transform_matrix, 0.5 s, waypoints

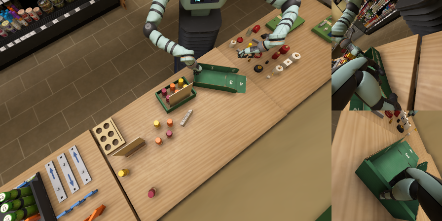R 525 -67 43, -2 -18 -98, 12 98 -18, 0, tips 13 39 105, 13 55 104, 6 38 50. L 453 258 98, 0 0 -100, 6 100 0, 29, tips 13 -11 91, 13 -68 91, 5 -36 63. Base. Camera 1104 -210 956, -32 -6 -95, 0 100 -6
right matrix: -0.992 0.122 -0.019 0.525 0.124 0.976 -0.178 -0.067 -0.003 -0.179 -0.984 0.043; gripper: 0.000; thumb: 0.013 0.039 0.105; index: 0.013 0.055 0.104; middle: 0.006 0.038 0.050
left matrix: -0.998 0.063 -0.001 0.453 0.063 0.998 0.000 0.258 0.001 0.000 -1.000 0.098; gripper: 0.029; thumb: 0.013 -0.011 0.091; index: 0.013 -0.068 0.091; middle: 0.005 -0.036 0.063
base: 0.000 0.000 0.000

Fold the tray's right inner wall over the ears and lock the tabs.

right matrix: -1.000 0.028 -0.012 0.524 0.030 0.983 -0.180 -0.069 0.007 -0.180 -0.984 0.041; thumb: 0.015 0.070 0.088; index: 0.017 0.031 0.093; middle: 0.005 0.037 0.054
left matrix: -0.998 0.063 -0.001 0.453 0.063 0.998 0.000 0.257 0.001 0.000 -1.000 0.098; thumb: 0.014 -0.011 0.091
